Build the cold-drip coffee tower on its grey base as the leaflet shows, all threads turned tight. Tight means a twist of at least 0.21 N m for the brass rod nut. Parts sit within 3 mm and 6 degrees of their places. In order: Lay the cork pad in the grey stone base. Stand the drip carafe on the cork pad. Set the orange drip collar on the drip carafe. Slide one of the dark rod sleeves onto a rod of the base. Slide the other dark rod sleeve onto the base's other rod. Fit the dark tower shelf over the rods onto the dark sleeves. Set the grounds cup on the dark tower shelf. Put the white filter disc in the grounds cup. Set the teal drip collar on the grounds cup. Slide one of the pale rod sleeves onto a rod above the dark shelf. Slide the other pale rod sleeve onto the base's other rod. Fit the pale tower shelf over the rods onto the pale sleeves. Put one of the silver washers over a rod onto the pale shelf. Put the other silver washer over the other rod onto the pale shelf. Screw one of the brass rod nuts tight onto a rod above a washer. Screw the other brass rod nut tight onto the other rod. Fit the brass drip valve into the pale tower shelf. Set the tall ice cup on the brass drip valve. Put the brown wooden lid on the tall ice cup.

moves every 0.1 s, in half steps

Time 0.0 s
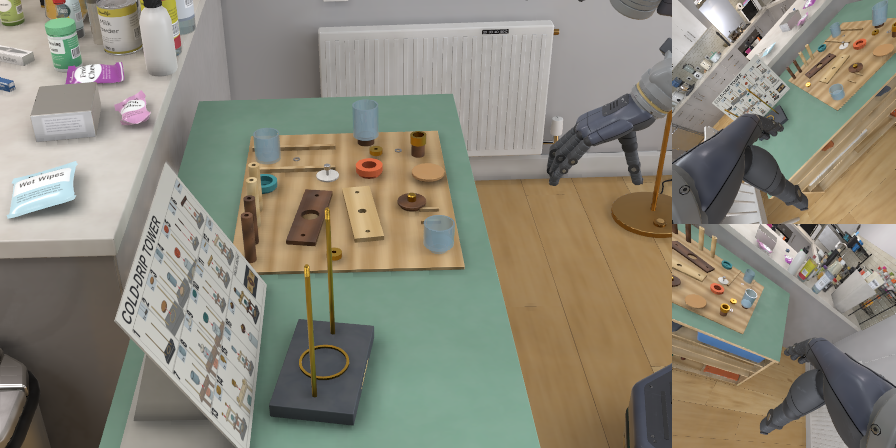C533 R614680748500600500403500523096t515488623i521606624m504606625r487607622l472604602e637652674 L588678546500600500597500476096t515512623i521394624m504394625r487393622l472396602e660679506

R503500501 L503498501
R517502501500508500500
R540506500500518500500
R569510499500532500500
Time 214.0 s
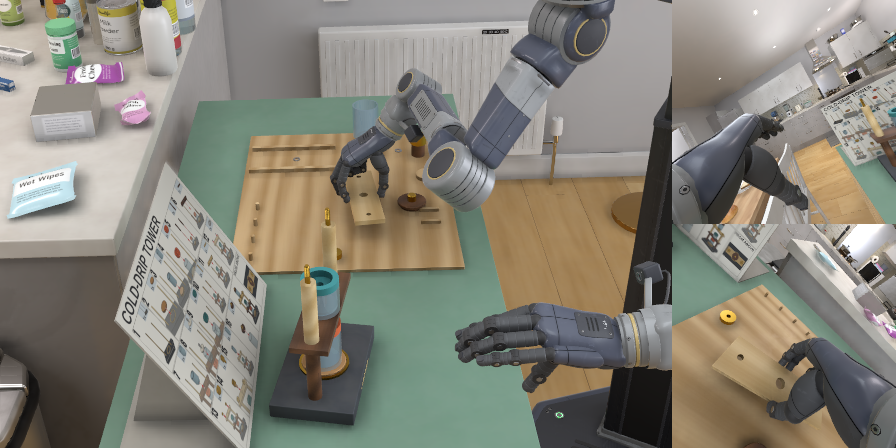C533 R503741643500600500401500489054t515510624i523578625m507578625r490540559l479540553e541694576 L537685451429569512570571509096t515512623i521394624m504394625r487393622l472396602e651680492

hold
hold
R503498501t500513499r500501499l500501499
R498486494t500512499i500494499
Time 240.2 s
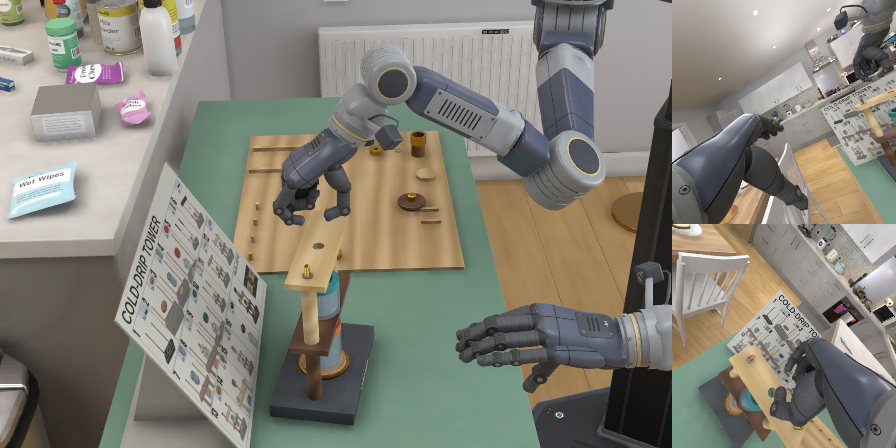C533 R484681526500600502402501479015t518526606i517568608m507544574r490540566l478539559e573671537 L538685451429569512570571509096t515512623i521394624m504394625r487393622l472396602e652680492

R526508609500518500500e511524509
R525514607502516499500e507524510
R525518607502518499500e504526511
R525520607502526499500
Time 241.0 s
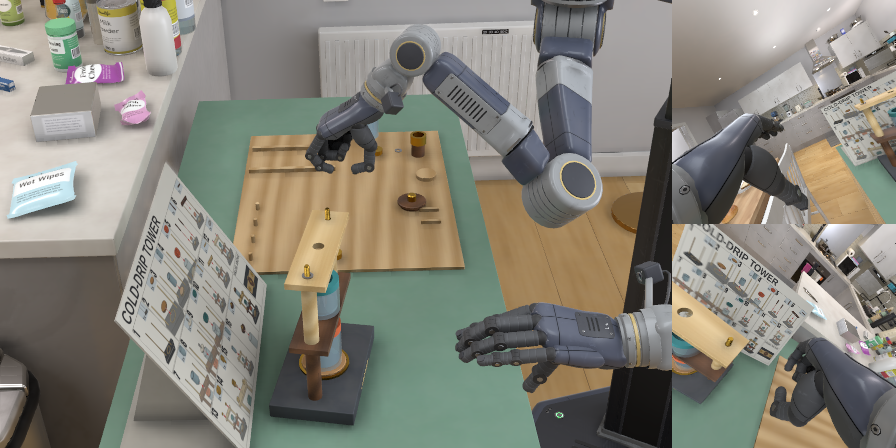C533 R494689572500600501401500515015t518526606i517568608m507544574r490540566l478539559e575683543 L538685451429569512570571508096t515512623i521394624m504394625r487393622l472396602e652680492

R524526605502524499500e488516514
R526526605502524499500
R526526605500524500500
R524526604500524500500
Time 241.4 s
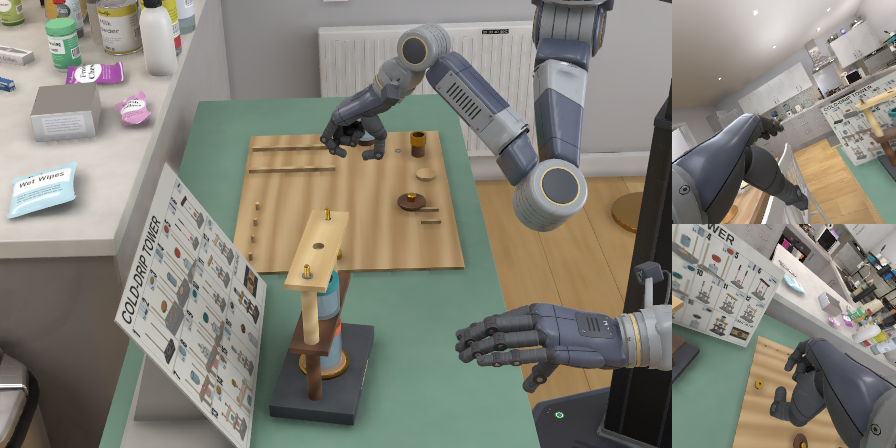C533 R500695595501600500406500533015t518526606i517568608m507544574r490540566l478539559e571687547 L538685451429569512570571509096t515512623i521394624m504394625r487393622l472396602e652680492

R524526604500522500500
R524526605500522500500
R526526605500524500500e458510528
R526526605500524500500e456510528
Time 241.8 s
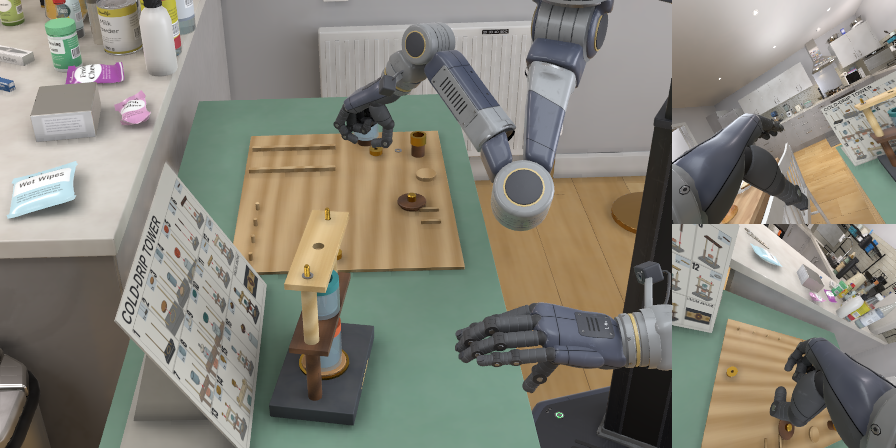C533 R505701618501600500413501549015t518526606i517568608m507544574r490540566l478539559e561690553 L538685451429569512570571509096t515512623i521394624m504394625r487393622l472396602e652680492

R526526605502524499500e454510535
R526526603502524499500e452510542
R524526604501524502500e452510546
R524526605501522502500e451508553
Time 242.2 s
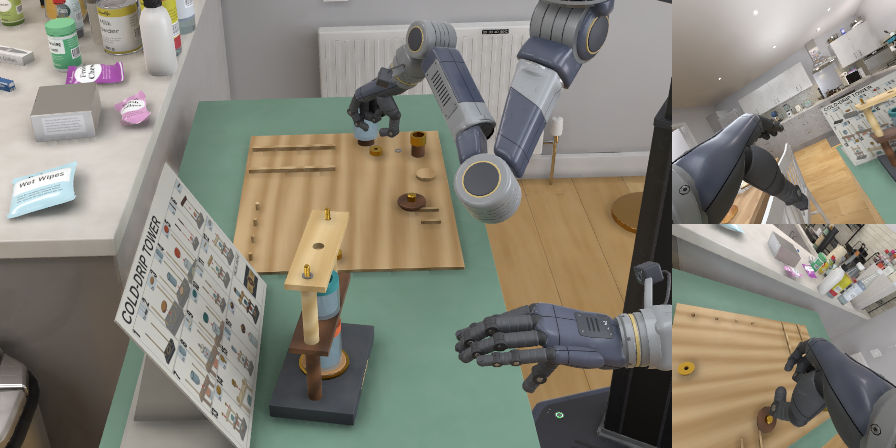C533 R510707641501600500423501564015t518526606i517568608m507544574r490540566l478539559e550692563 L538685451429569512570571509096t515512623i521394624m504394625r487393622l472396602e652680492

R526526603500522500500e455506558
R526526603500524500500e458504559
R526526603501524502500e461504562
R526526605503524501500e464502566
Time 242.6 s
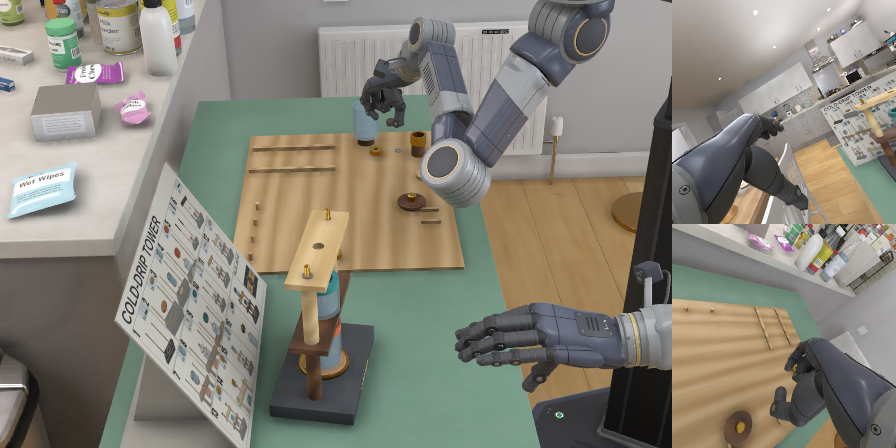C533 R515713664500600499436501577015t518526606i517568608m507544574r490540566l478539559e539693577 L537685451429569512570571508096t515512623i521394624m504394625r487393622l472396602e651680492

R526526605503524501500e466500567
R526526603503522501500e471496570
R525528601502524499500
R523534600500526500500
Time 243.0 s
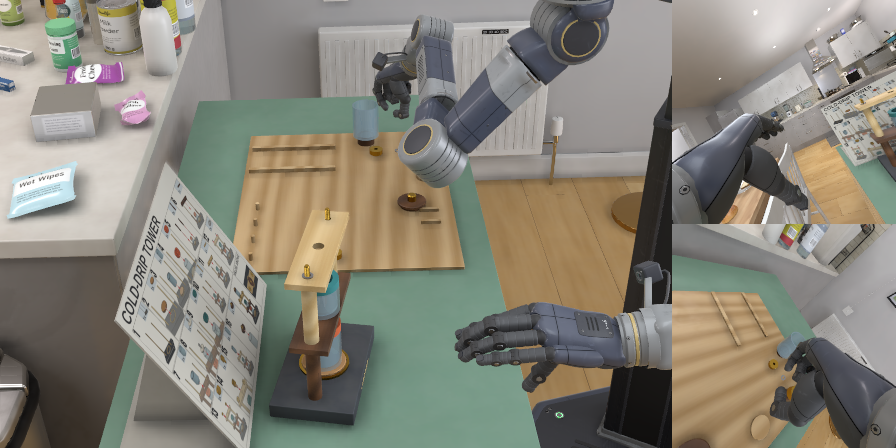C533 R521720687501600499451501587015t518526606i517568608m507544574r490540566l478539559e532692594 L537685451429569512570571508096t515512623i521394624m504394625r487393622l472396602e651680492

R522544592501524502500
R519554582503524501500
R516562566503520501500e504506534
R510566547e510510524
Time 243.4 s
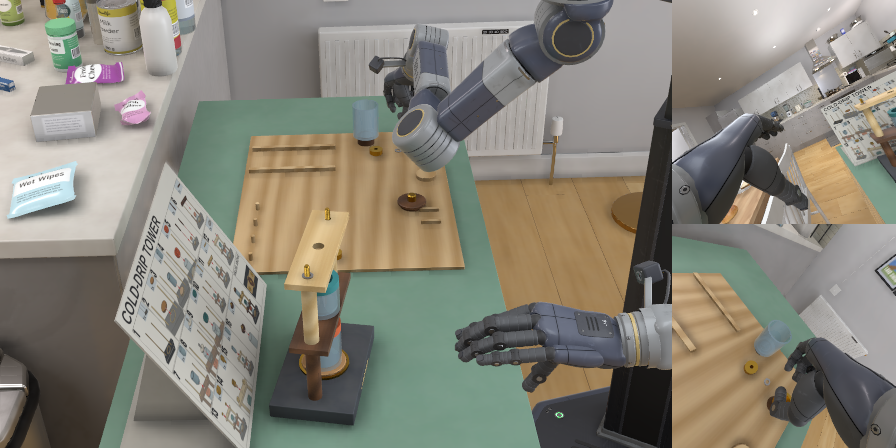C533 R525732705500600499466501594015t518526606i517568608m507544574r490540566l478539559e531692606 L537685451429569512570571508096t515512623i521394624m504394625r487393622l472396602e651680492

R508568531e515516516
R505570522502500499500
R502566514
R502556508
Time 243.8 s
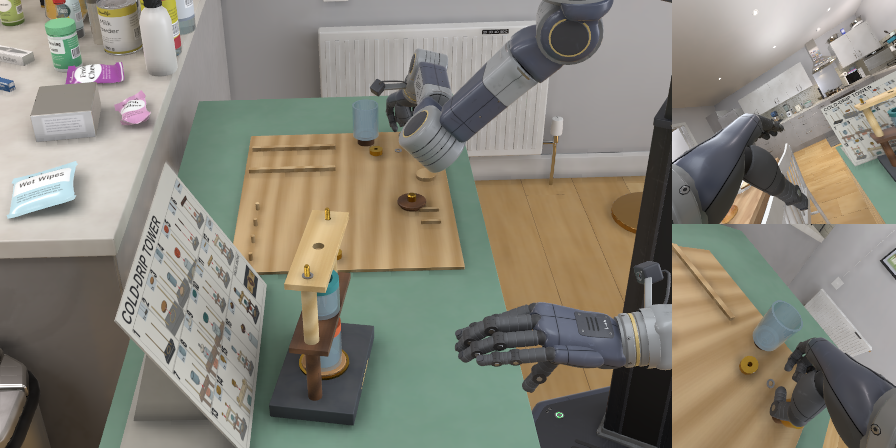C533 R526747710500600499467501594015t518526606i517568608m507544574r490540566l478539559e535695610 L537685451429569512570571509096t515512623i521394624m504394625r487393622l472396602e651680492

R501538502
R502516499
hold
hold
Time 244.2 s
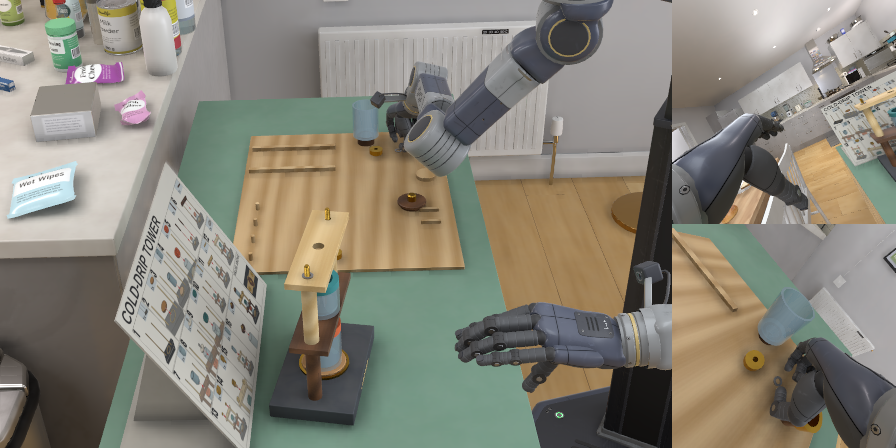C533 R526752710500600500467500594015t518526606i517568608m507544574r490540566l478539559e536697610 L537685451429569512570571509096t515512623i521394624m504394625r487393622l472396602e651680492

hold
hold
R503508501
R503516501
R504518499
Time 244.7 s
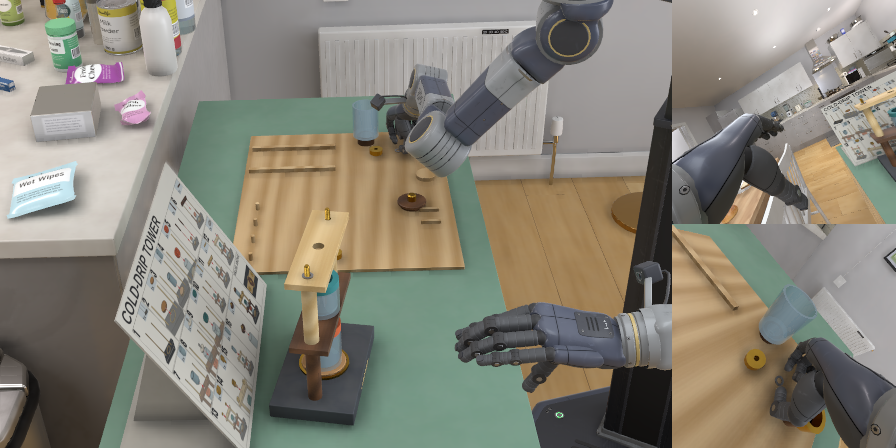C533 R526754711500600500467500594015t518526606i517568608m507544574r490540566l478539559e537698610 L537685451429569512570571508096t515512623i521394624m504394625r487393622l472396602e651680492

R502514499
R502508499
hold
hold
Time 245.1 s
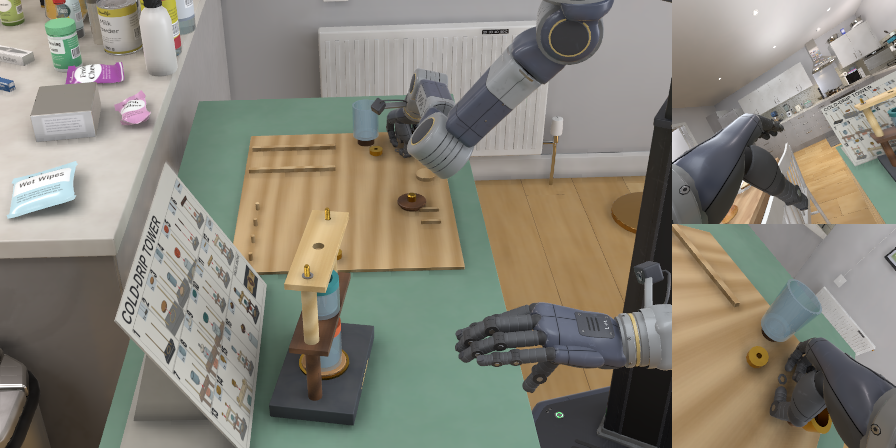C533 R526756710500600500467500594015t518526606i517567607m507544574r490540566l478539559e538698610 L537685451429569512570571509096t515512623i521394624m504394625r487393622l472396602e651680492

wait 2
Rt500505500i500496501
R502502499
Ri500495500
Rt500502500i501495500
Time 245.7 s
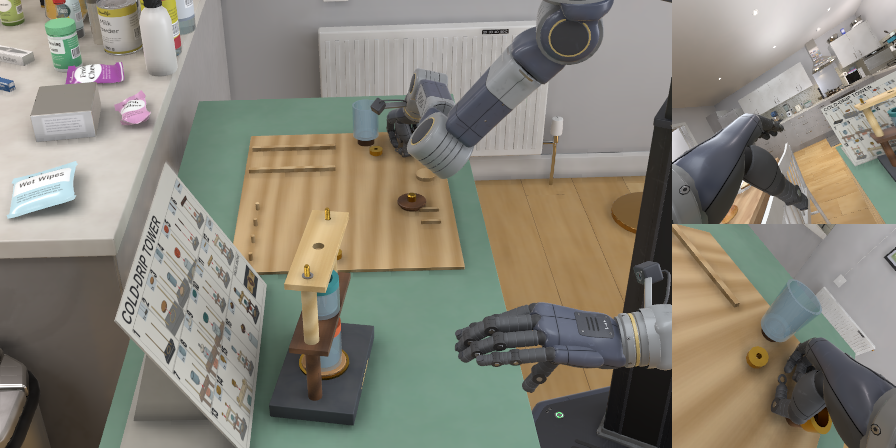C533 R526756710500600500467500594009t518530606i518564607m507544574r490540566l478539559e538698610 L537685451429569512570571509096t515512623i521394624m504394625r487393622l472396602e651680492

R502502499i501495500
R502502499500500500500t500502500i500496501
Rt500503500i500496501
Rt500504500i500496500
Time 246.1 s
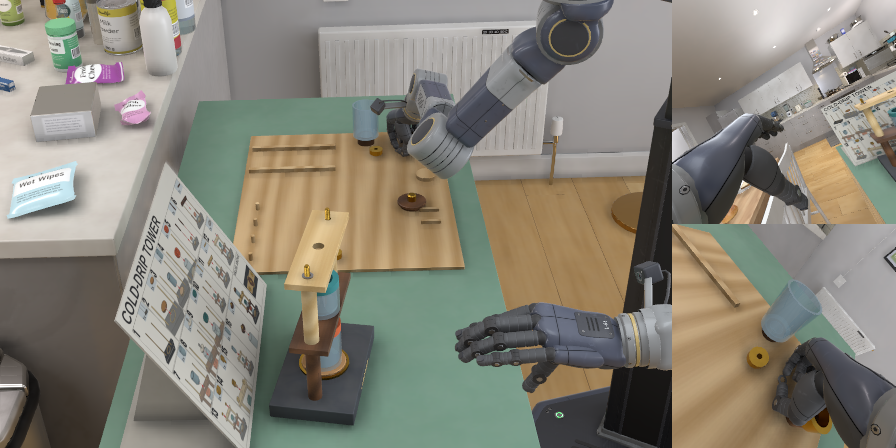C533 R526756710500600500467499595004t517532606i518559608m507544574r490540566l478539559e538698610 L538685451429569512570571509096t515512623i521394624m504394625r487393622l472396602e651680492

Rt500499500i500499500
Rt500502498i500498498m500500498r500500499l501500499
Rt501503498i501496498m500500497r500500497l501500497
Rm500500497
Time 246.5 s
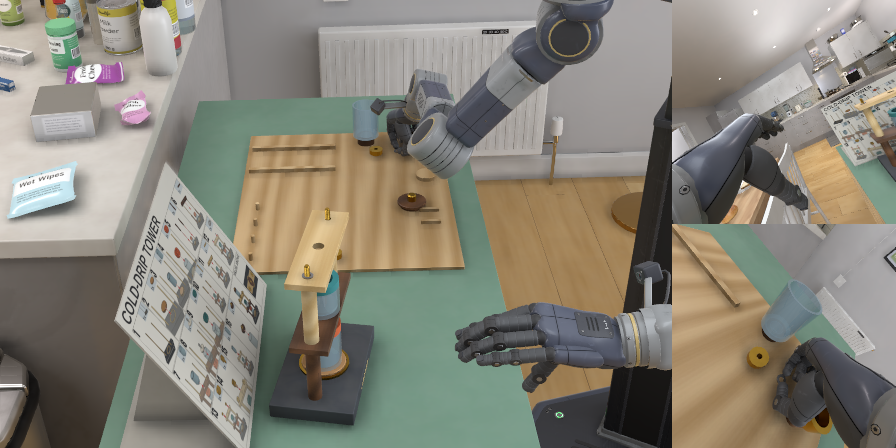C533 R526756710500600500467500595003t518533606i518558607m507544573r490540565l479539558e538698610 L537685451429569512570571508096t515512623i521394624m504394625r487393622l472396602e651680492

R502500499t500503499m500500497r500500497l501500497
R502498499m500500497r500500497l501501498
R502494499m500500497l500501498
R503490501t500504498i500495498m500500497r500500497l500501498
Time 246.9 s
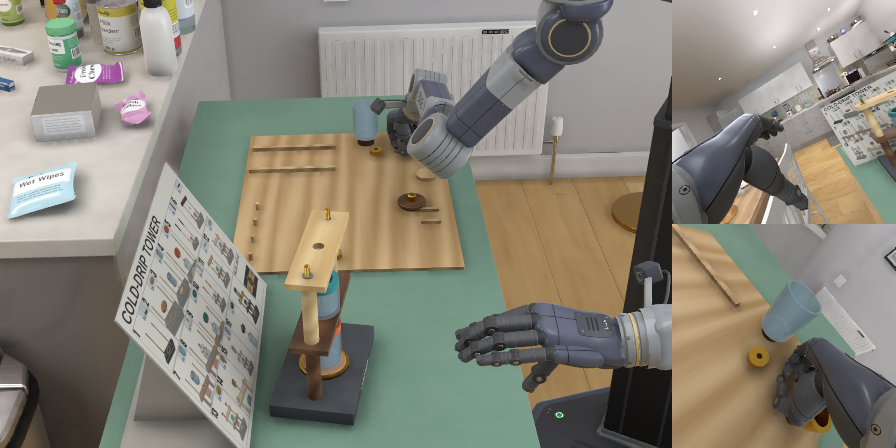C533 R526755710500600500467500594003t518533607i519558608m507544569r490540561l479540555e538698610 L537685451429569512570571508096t515512623i521394624m504394625r487393622l472396602e651680492

R503478501
R503462501t500503498i501496498m500500497r500501498l500501498e485486498
R502456499t500502499i501497499m500500499l500501499
R502460499r500501500l500500501
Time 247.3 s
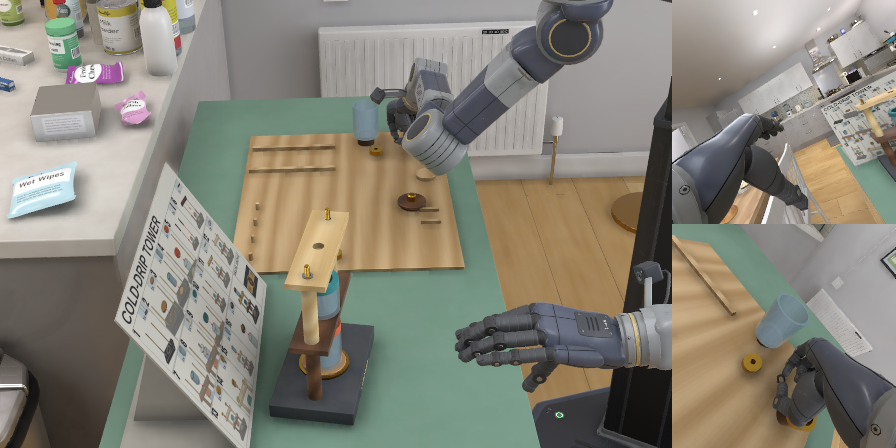C533 R526749710500600500467500595003t518533607i519558608m507544566r490541559l479541553e535696610 L537685451429569512570571509096t515512623i521394624m504394625r487393622l472396602e651680492

R503470501m500500501r500501501
Rm500500502
hold
hold
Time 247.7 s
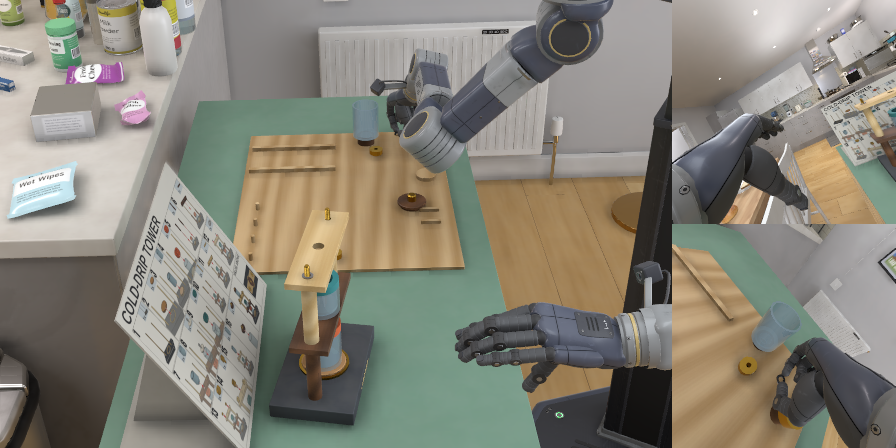C533 R526745710500600500467500594003t518533607i519558608m507544568r490542560l478540554e534695610 L537685451429569512570571508096t515512623i521394624m504394625r487393622l472396602e651680492

hold
R496488480500494500500
R491474457500488500500
R487462433500482500500e507508443
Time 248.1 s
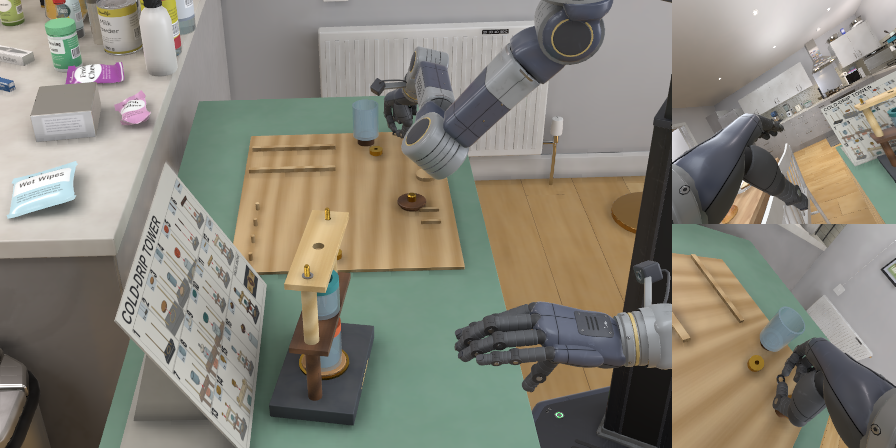C533 R524741704500600500462500592003t518533607i519558608m507544568r490542560l478540554e535696606 L537685451429569512570571508096t515512623i521394624m504394625r487393622l472396602e651680492

R484454415500476500500e511508436
R482450407498472501500e517508434
R482450407498472501500i500496498e520506437
R482452407498474501500t500504498i500495497m500500499e523504438
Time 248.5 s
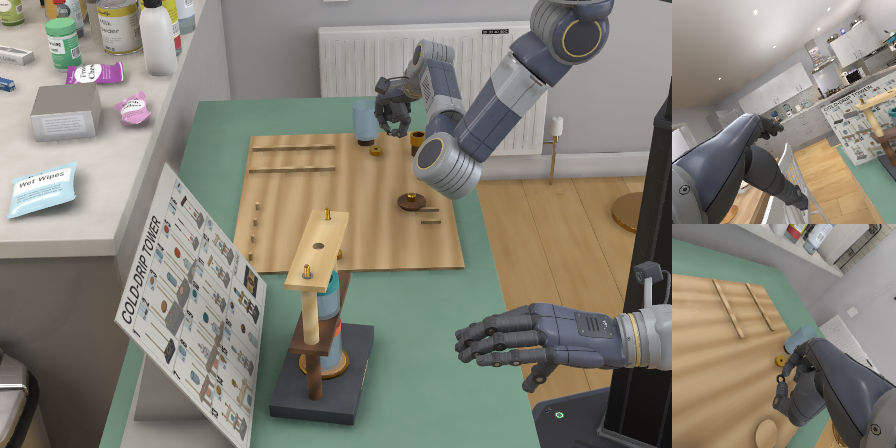C533 R520731684500600501444499583003t518533607i518558608m507544568r490542560l478540554e539698591 L537685451429569512570571509096t515512623i521394624m504394625r487393622l472396602e651680492

R480452408497474499500m500500498r500500499l500500499e523500440
R479452406497472499500e524498442
R480454403498472501500m500500498r500501498l500501499e525496444
R480456403498472501500e526494444
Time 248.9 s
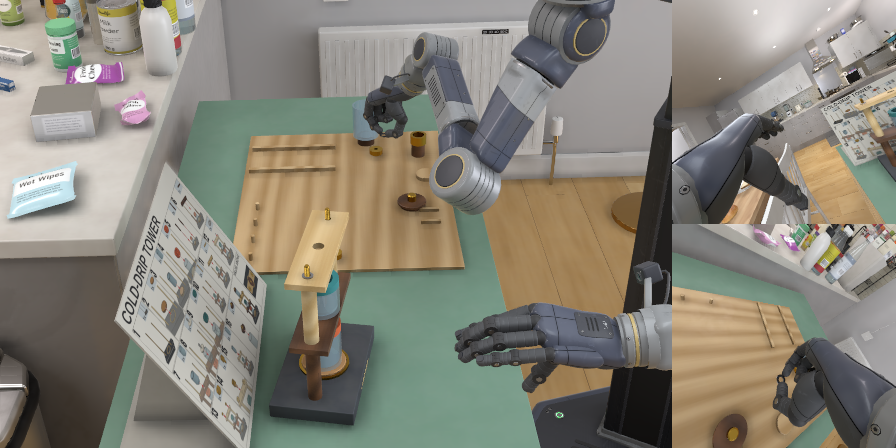C533 R515720663500600501428499570003t517533607i518558608m507544565r490542558l478541553e545698578 L537685451429569512570571509096t515512623i521394624m504394625r487393622l472396602e651680492

R479456404498472501500
R479456404497472499500
R480458403497474499500
R480460403498474501500e531486451
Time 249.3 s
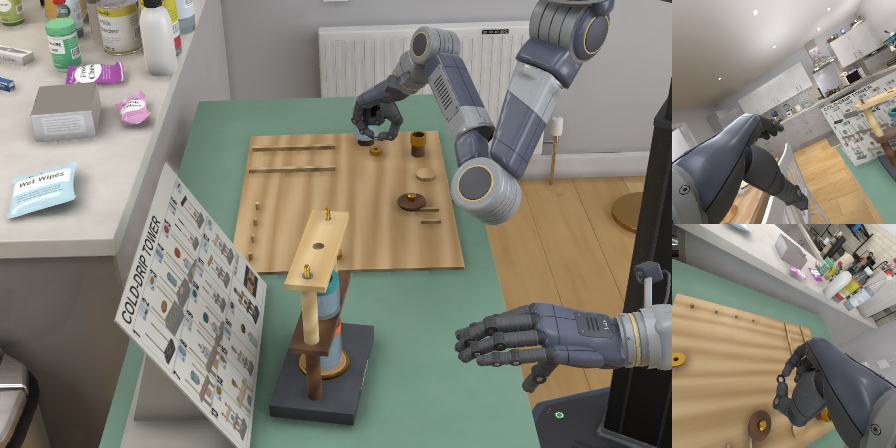C533 R510711641500600501415500553003t517533607i518558608m507544565r490543558l478541553e552697568 L537685451429569512570571508096t515512623i521394624m504394625r487393622l472396602e651680492

R478460402498472501500
R478462402498472501500
R478464402497474499500
R478464402499474498500
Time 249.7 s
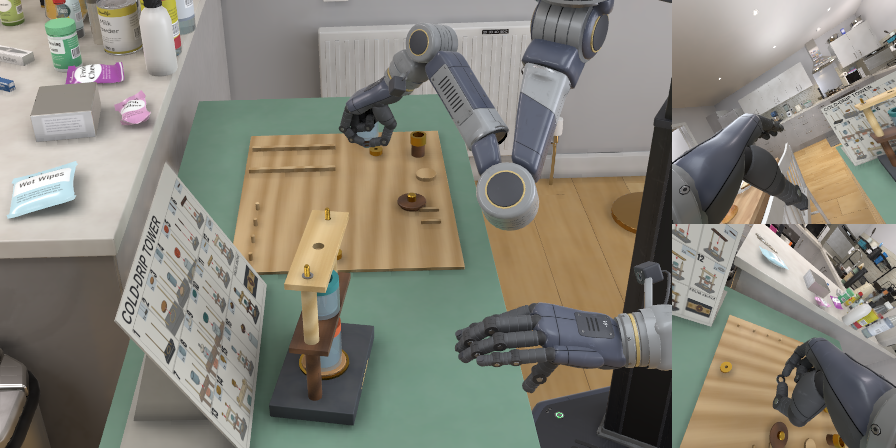C533 R504703619500600500406500535003t517533607i518558608m507544565r490543558l478541553e559694558 L538685451429569512570571509096t515512623i521394624m504394625r487393622l472396602e651680492

R480464402500472500500e532482463
R480466402498472501500
R478468402498474501500
R478468402500474500500
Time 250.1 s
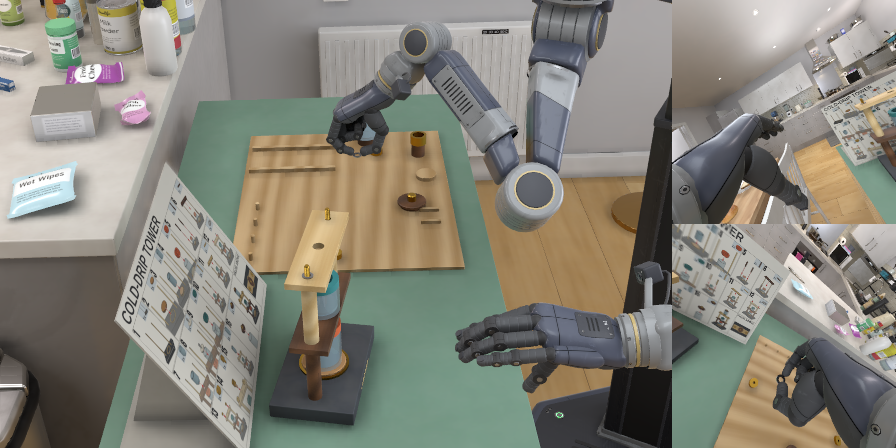C533 R499696597500600501401500515003t517533607i518558608m507544565r490543558l478541553e565691552 L538685451429569512570571509096t515512623i521394624m504394625r487393622l472396602e652680492

R478468402500472500500
R478468402498472501500i501496498e515474474
R478466402498474501500t500503499m500500501r500499501l501499500e513470473
R479466400498474501500m500500502l501499501e509472476
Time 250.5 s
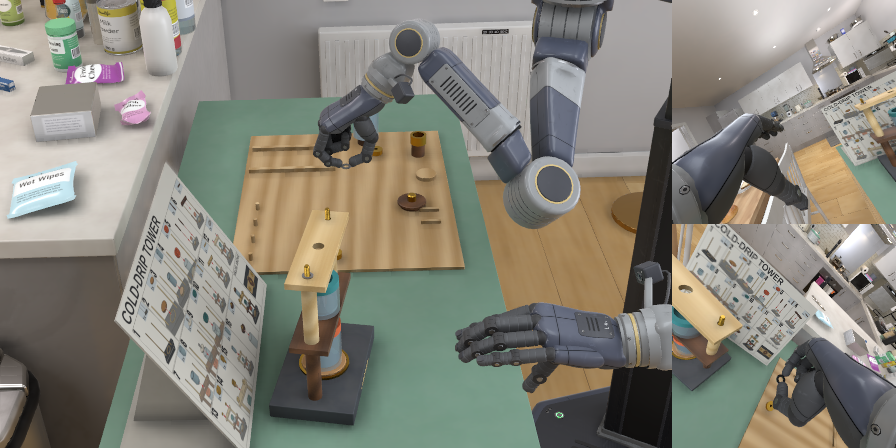C533 R494689575500600500400500495003t517533607i519557608m507544566r490542558l479541553e569685546 L538685451429569512570571509096t515512623i521394624m504394625r487393622l472396602e652680492

R480468402500474500500r500499502e506472479
R478468402500474500500l500500501
R479470404498474501500
R482484416498474501500
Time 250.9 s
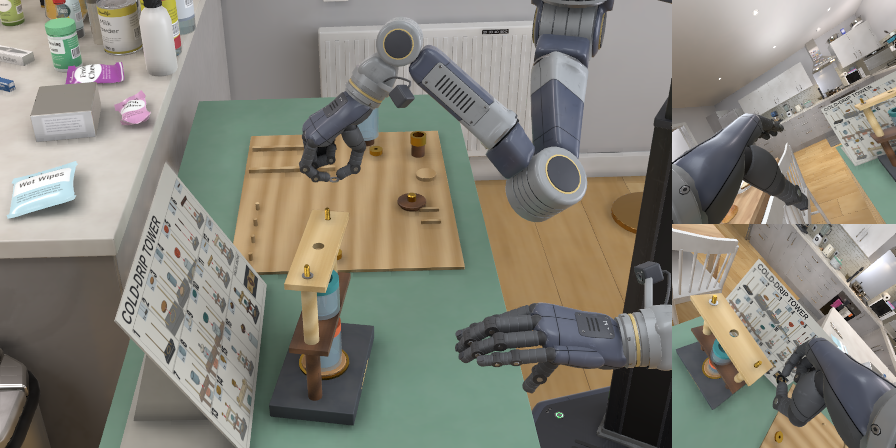C533 R489683553500600500403500475003t517533607i519557608m507544567r490541560l479540554e569679542 L538685451429569512570571509096t515512623i521394624m504394625r487393622l472396602e652680492

R485500431498478501500
R491518459
R497530484t500503498
R501524497m500500501
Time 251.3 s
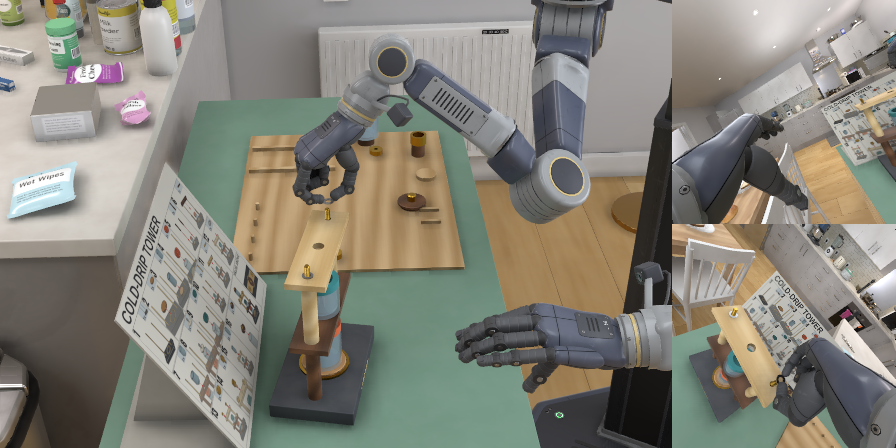C533 R487687545500600500405500468003t517533607i519557608m507544567r490541560l479540554e570680542 L538685451429569512570571509096t515512623i521394624m504394625r487393622l472396602e652680492

hold
Rl500500501
hold
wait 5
R499502504
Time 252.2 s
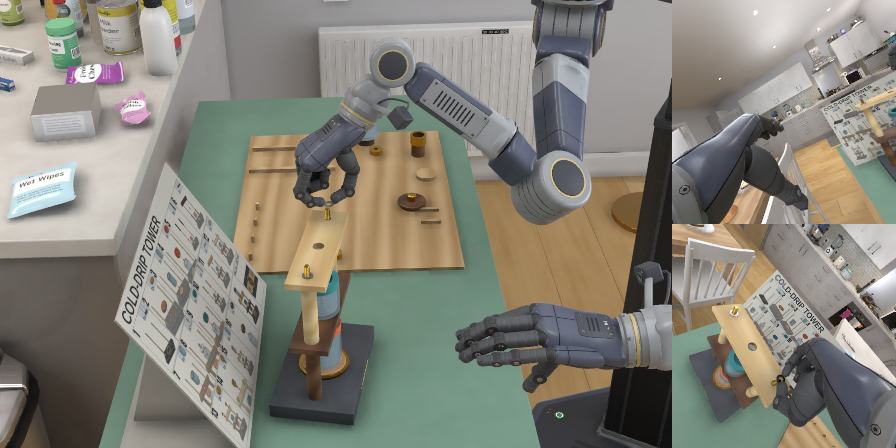C533 R487688545500600500405500468003t517533607i519557608m507544568r490541560l478540555e571681542 L538685451429569512570571509096t515512623i521394624m504394625r487393622l472396602e652680492

R497506505
R499508504
R501508504
R503508503
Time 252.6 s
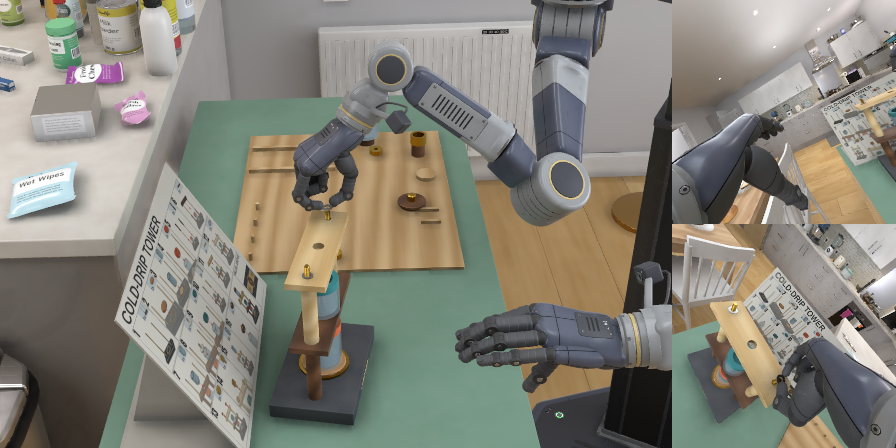C533 R486690546500600500405500468003t517533607i519557608m507544568r490541560l478540555e571682543 L538685451429569512570571509096t515512623i521394624m504394625r487393622l472396602e652680492

R503508501
hold
R503500501500498500500
hold
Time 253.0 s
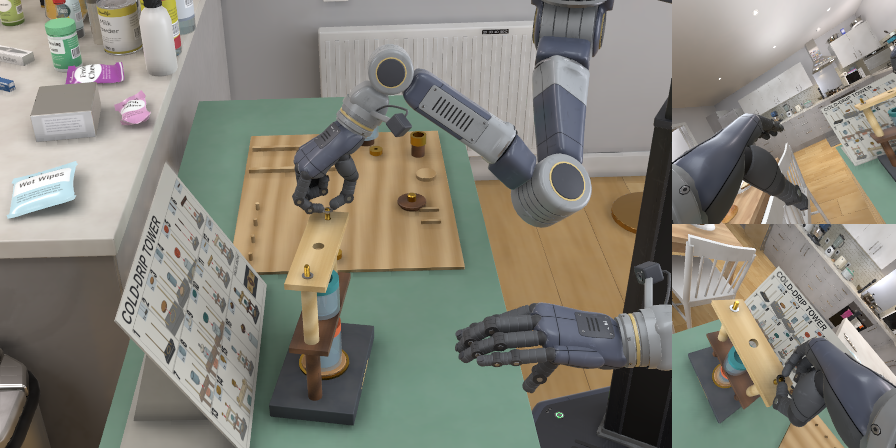C533 R487691546500600500406500467003t517533607i519557608m507544568r490541560l478540555e571683544 L538685451429569512570571509096t515512623i521394624m504394625r487393622l472396602e652680492

R501498502
hold
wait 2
R503506501e508500498
R503514501
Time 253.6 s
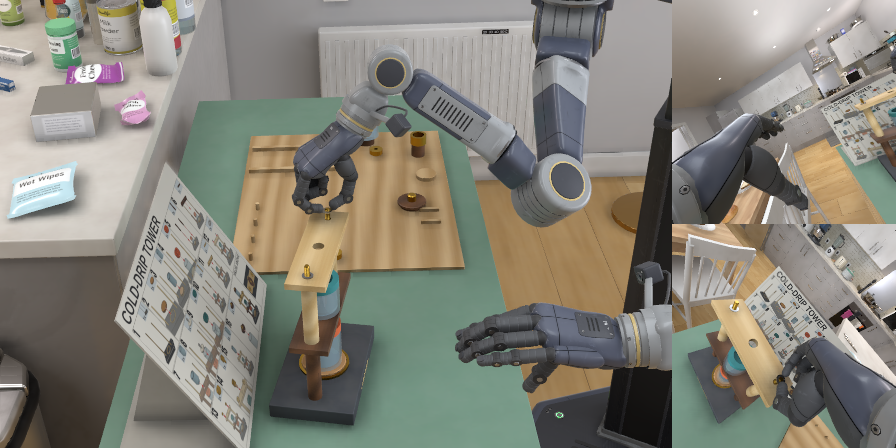C533 R486691546500600500406500467003t517533607i519557608m507544568r490541560l478540555e572683543 L538685451429569512570571509096t515512623i521394624m504394625r487393622l472396602e652680492

R503514501
R501512502
hold
R503500501
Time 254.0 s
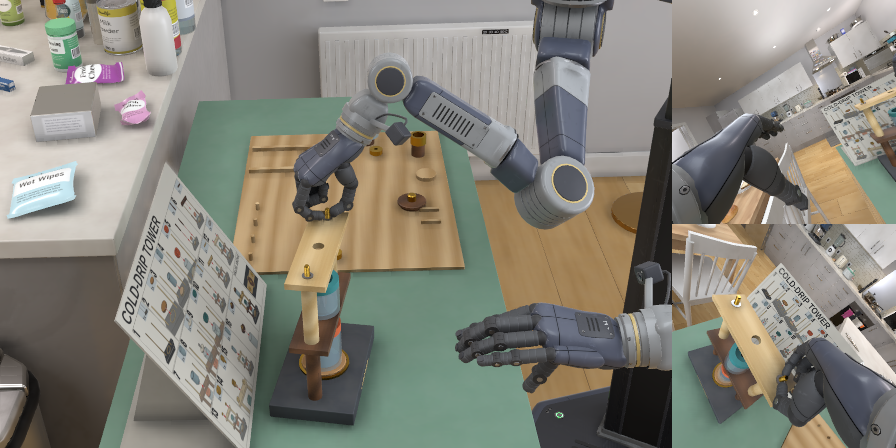C533 R486694546500600500406500467003t517533607i519557608m507544568r490541560l478540555e573684544 L538685451429569512570571509096t515512623i521394624m504394625r487393622l472396602e652680492

hold
hold
Rt500502499i500497499
Rt500501500i500499500
Rt500499500i500501500
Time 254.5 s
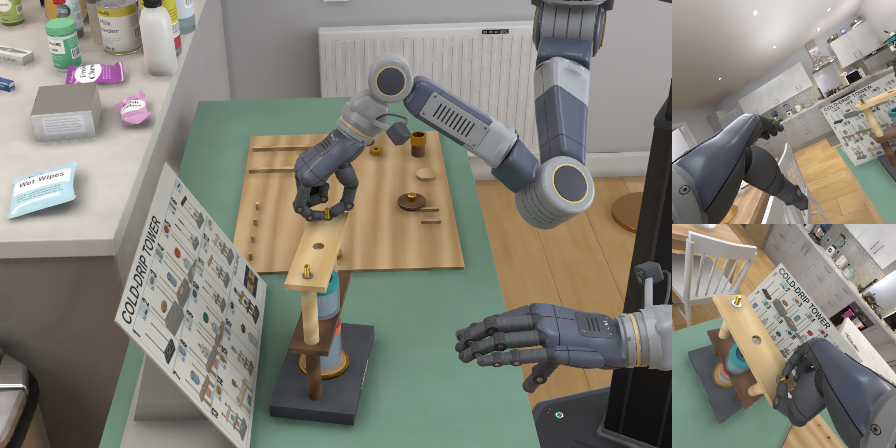C533 R486694546500600500406500467003t517533607i518557608m507544568r490541560l478540555e573684544 L538685451429569512570571509096t515512623i521394624m504394625r487393622l472396602e652680492

Rt500497501i500502500
Rt500496500i500504499
Rt500495500i499508499m500500503r500500502l500500502
Rt500498499i499506500m500500505r500499504
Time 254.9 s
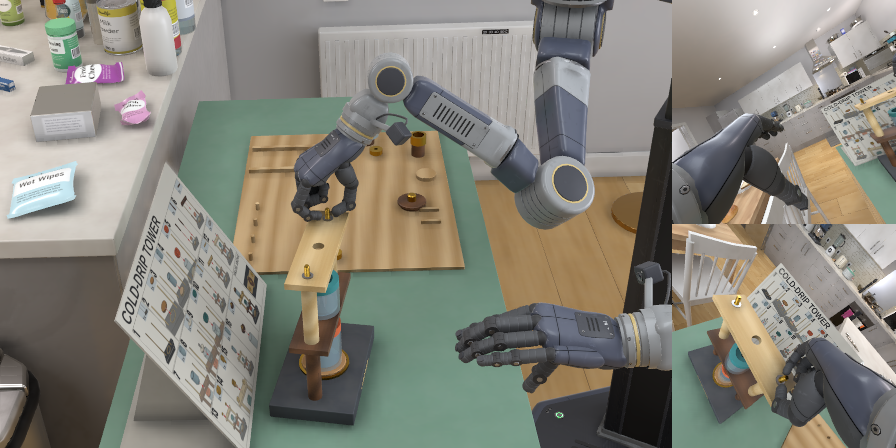C533 R486694546500600500406500467009t517529607i518562608m507544569r490541560l478540555e573684544 L538685451429569512570571509096t515512623i521394624m504394625r487393622l472396602e652680492

Rr500499505
R501496502m499500503r500499503l500500502
R503484501r500500502
R503472503m500500501l501499502
